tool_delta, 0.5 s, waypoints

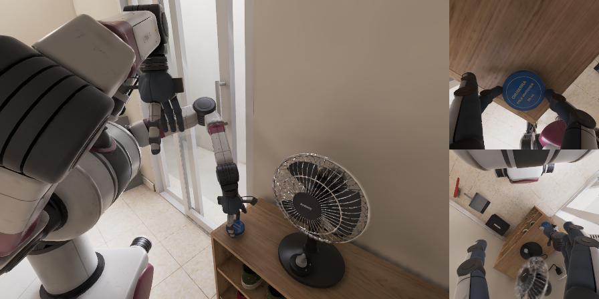R -153 158 480, 0 100 0, 2 0 100, 126, tips 0 -75 145, 23 74 147, 0 74 147, -23 74 147. L 12 597 637, 9 100 0, -27 2 -96, 72, tips 0 45 145, 23 -86 142, 0 -44 146, -23 -77 145. Camera 629, -2 39 92, 100 5 0

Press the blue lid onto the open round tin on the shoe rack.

R500500501500500500500 L500500504499500500502t500501500i500500500m500498500r500499500
